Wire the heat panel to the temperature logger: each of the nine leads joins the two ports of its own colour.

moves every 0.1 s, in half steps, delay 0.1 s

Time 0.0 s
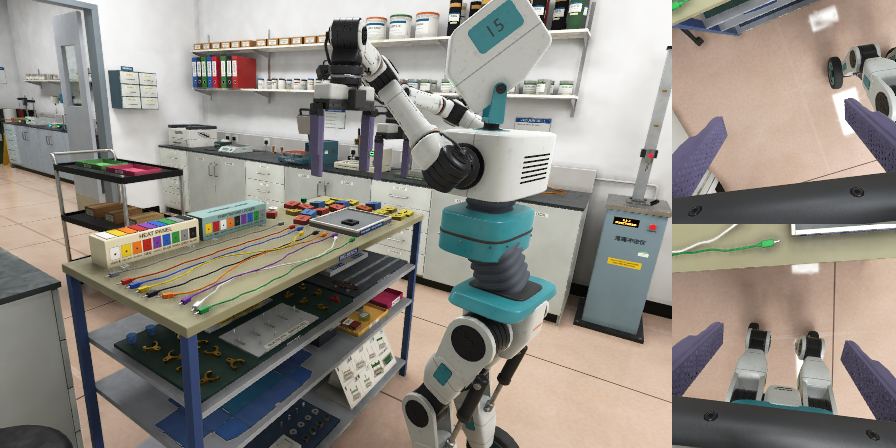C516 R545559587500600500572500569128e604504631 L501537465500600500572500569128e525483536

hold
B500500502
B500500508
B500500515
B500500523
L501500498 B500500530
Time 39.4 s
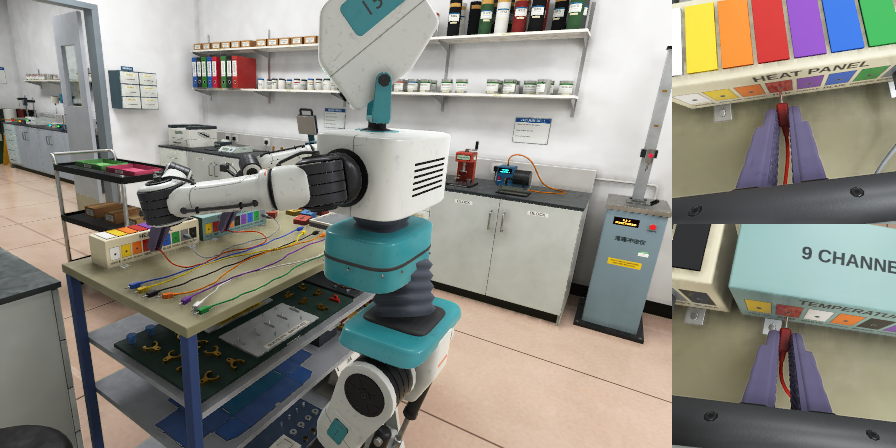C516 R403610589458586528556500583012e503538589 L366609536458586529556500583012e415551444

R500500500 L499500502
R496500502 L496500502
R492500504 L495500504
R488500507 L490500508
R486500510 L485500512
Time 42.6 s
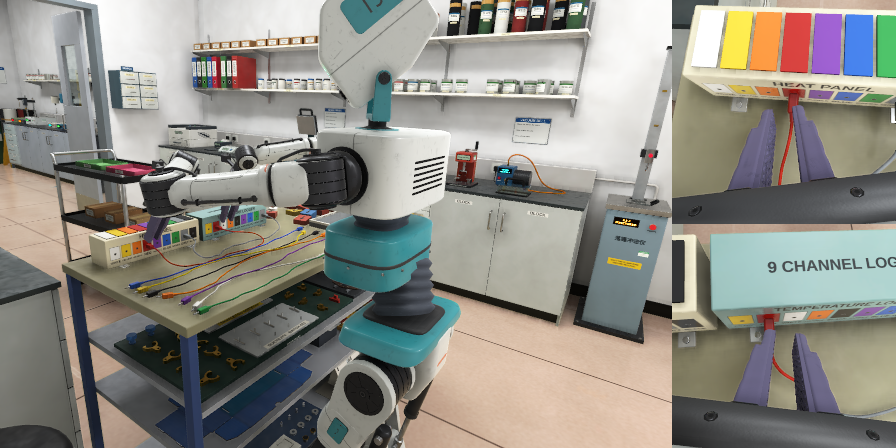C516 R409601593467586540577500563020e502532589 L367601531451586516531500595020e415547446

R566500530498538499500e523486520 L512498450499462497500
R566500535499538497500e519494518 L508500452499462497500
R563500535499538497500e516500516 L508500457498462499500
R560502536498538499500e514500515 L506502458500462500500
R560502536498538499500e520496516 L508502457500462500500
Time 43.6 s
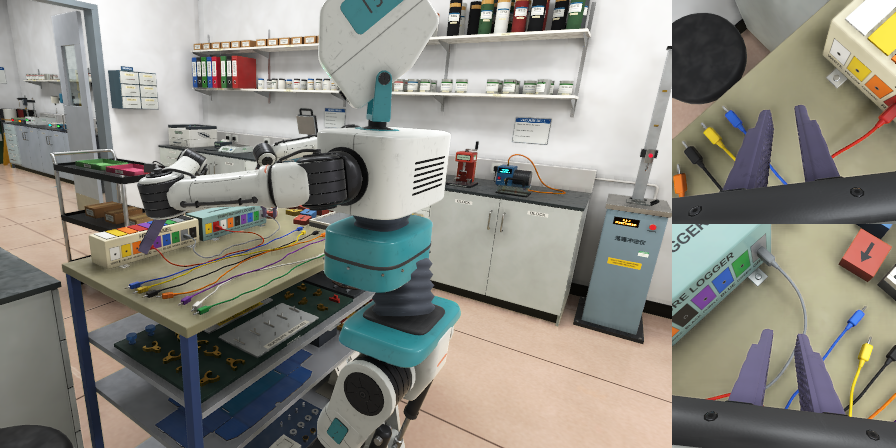C516 R444601612502586550600500495025e514530599 L371601506453586480458499591025e415548445

R560520536500538500500 L506520458499462497500e500496500
R560524536498538499500 L505524457500462500500e498494499
R559526535498538499500 L506528458500462500500e499494494
R554526531500536500500 L505526460500462500500e499496497
R546522529500534500500 L505520467500464500500e500492500
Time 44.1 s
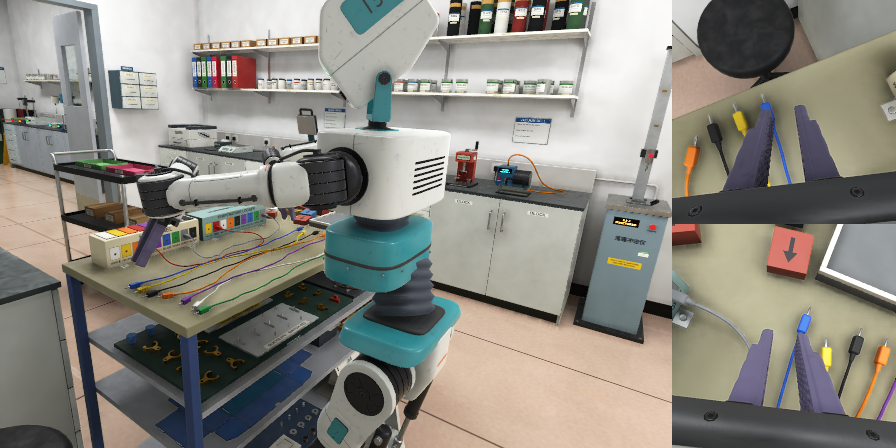C516 R460607622520587546591500460025e520534603 L373608494465587464428500570025e415547445

R531516519500528500500 L504514476500474500500e498490506
R518510510500518500500 L502508487500482500500e501498503
R508502506500508500500 L502504494
R503500502
hold
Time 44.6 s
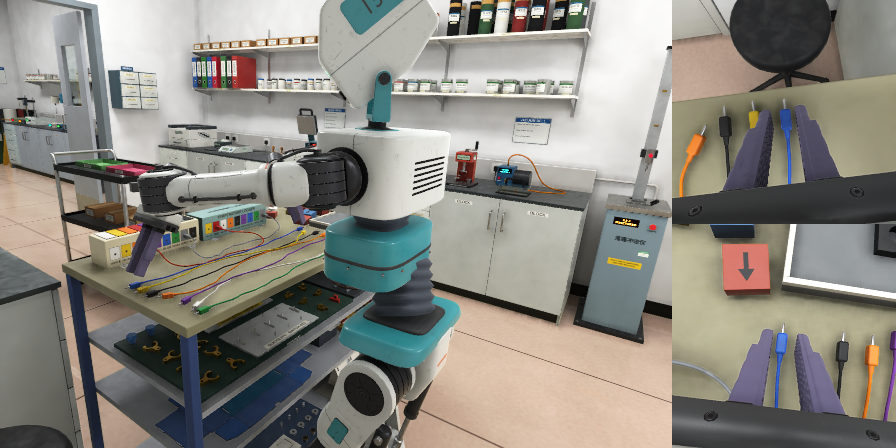C516 R467610625528587541582500443025e521536604 L374610489472587458417499555025e415546445

hold
R497506501 L498508499
R497516501500498500500 L498516499500502500500
R499526502 L497528501500504500500
R500534500500498500500 L499534502
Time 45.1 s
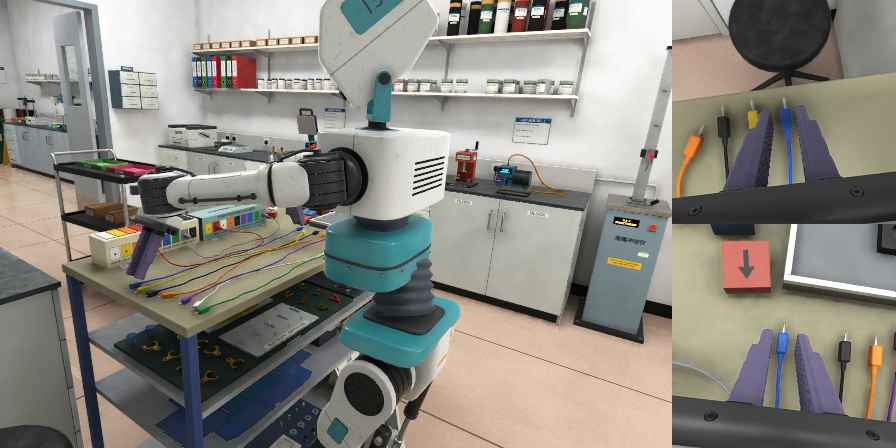C516 R466614626528587541583500444025e520538603 L373614489471587459417500556025e415548445

R500530500 L500528500
R500520500 L500520500
Re498498499
hold
hold
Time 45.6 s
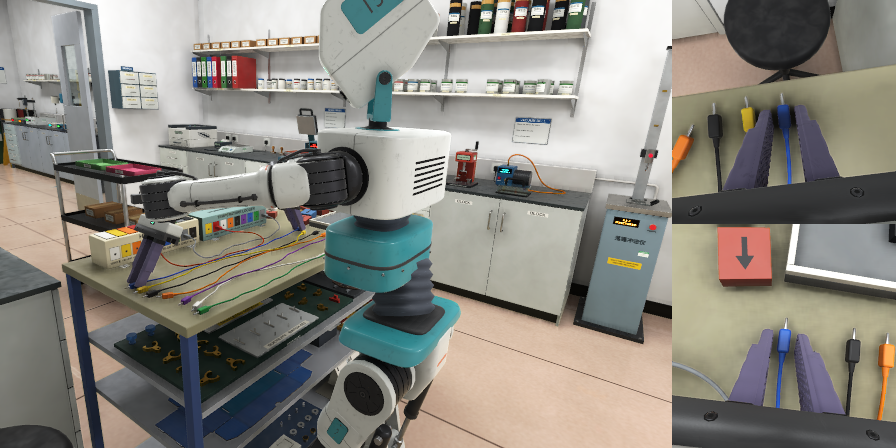C516 R466618626528587542583500445025e520539603 L373618489471586459418499557025e415549446

R498504499500500500475 L500506500501500498475
hold
hold
hold
L499504502500500500500
